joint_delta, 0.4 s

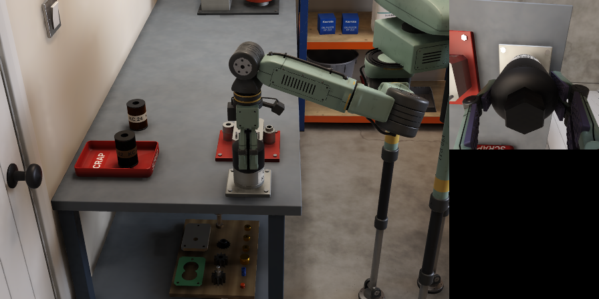R joints -69 107 71 98 -111 -105 -15, 679 139 92, 0 0 -100, 34 94 0, 76. Torso joints 544. Base. Camera 1103 1391 916, -24 -82 -52, -95 30 -4

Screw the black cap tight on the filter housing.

R504493496498505494986487 B500500500
